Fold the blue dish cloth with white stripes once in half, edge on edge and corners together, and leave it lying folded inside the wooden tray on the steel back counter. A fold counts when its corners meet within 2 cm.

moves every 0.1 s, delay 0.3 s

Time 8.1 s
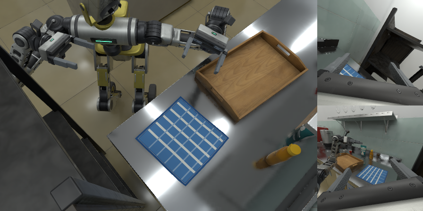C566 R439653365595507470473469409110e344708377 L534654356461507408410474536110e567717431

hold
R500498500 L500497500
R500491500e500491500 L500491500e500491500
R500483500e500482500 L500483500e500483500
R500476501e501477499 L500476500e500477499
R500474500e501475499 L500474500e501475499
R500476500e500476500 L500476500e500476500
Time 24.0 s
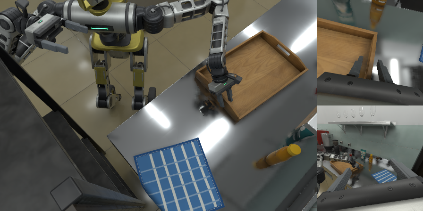C566 R439633365595507470473469409110e344687378 L578731357534580451418500443040e566677455

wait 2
L495500499500501500500
L486500497500502500500
L472499494500505500500
L460499491500507500500
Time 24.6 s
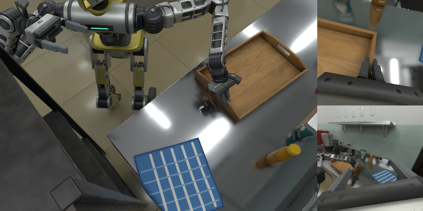C566 R439633365595507470473469409110e344687378 L578731357534580451418500443011e566677455

L454499490500508500500
L453499490500508500500e505505482
L454499490500507500500
L455499490500507500500
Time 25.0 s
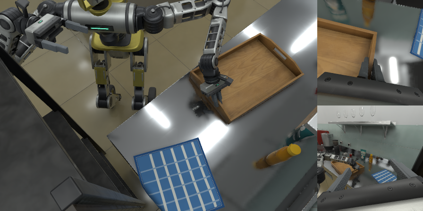C566 R439633365595507470473469409110e344687378 L566731354531580449415500448011e567676453

L455499491500507500500
L455499491500507500500
L455499491500507500500
L455499490500506500500
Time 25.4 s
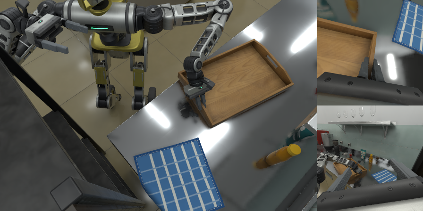C566 R439633365595507470473469409110e344687378 L548731350527580446410500455011e569678443

L455498490500506500500
L456499490501506500500
L456499490501506500500
L456499491500505500500
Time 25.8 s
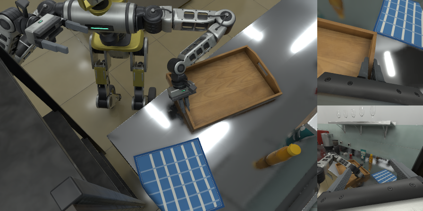C566 R439633365595507470473469409110e344687378 L529731347523580444407500462011e569679428

L456498492500505500500
L456499492500505500500e480501454
L456499492500504500500
L456499492500504500500
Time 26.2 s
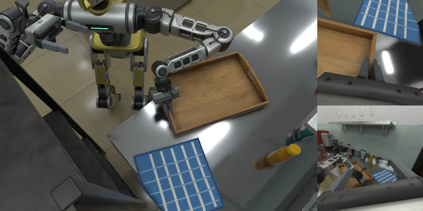C566 R439633365595507470473469409110e344687378 L510731343519580443405500468011e565682408

L460499492500504500500
L466499493500504500500
L473498495
L481499497500502500500
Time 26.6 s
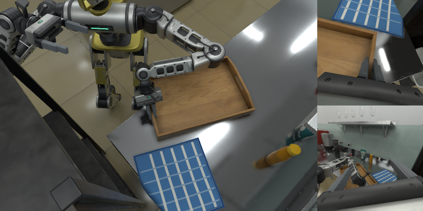C566 R439633365595507470473469409110e344687378 L492731339516580442404500473011e555683388

L489499498
L495499499
hold
hold
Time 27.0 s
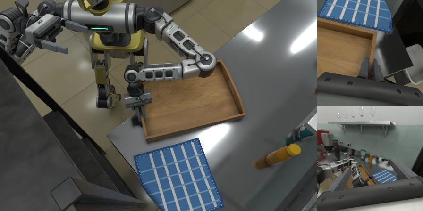C566 R439633365595507470473469409110e344687378 L482731337515580442403500475011e546684378

hold
hold
hold
L500498500
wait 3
R500500500500500500460 L501498501500501500521
R500500500500500500460 L501496501
R500500500500500500460 L500486501
R501502500500500500460 L501478500e500486500
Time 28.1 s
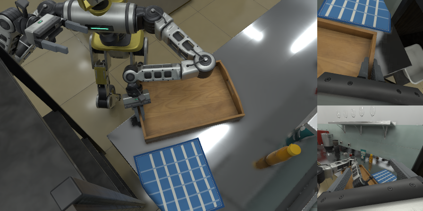C566 R439633365595507470473469409110e344687378 L481731337514580442403500476011e545685377

R505511497501500500464 L509471496
R512521494501501501500 L521470491501502500500
R519533489501502502500 L534481485501503500500
R524542487502502502500 L543493481501504500500
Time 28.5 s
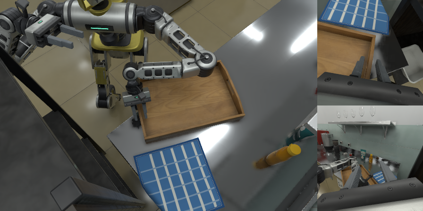C566 R439633365595507470473469409038e344688378 L482726337514580442403500476032e545681377

R525546486503502502500 L547499479501504500500
R525546486503502502500 L548500479501504500500
R525546486502502502500 L547501479501505500500
R525547485502502502500 L547503479501505500500
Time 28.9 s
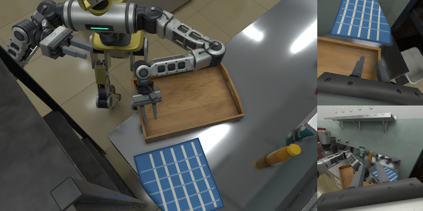C566 R446646361594510468472470409032e347695378 L495717331512581442402500480032e555678389

R525547485503502502500 L547507480
R525546486503502502500 L545513481500502500500
R525546486502503502500 L543521481
R525546485503503502500 L540525482
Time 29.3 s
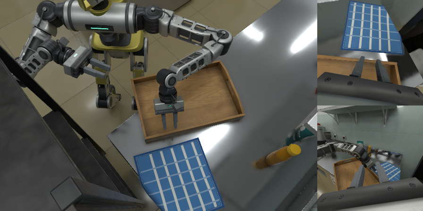C566 R457666354593513466470473409032e352707379 L515718322508582443401500487032e563679402

R525546484504504503500 L532522487
R525545483506505505500 L523516491
R524543482508507507500 L512509495
R522539481510509509500
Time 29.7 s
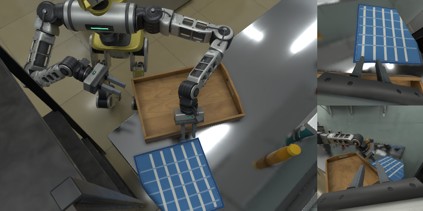C566 R468686348591517463468476409032e360718381 L533725314506582443401500489032e565681408

R517529484512511509500
R511519487512511510500
R507511488512511510500
R506508489512511510500
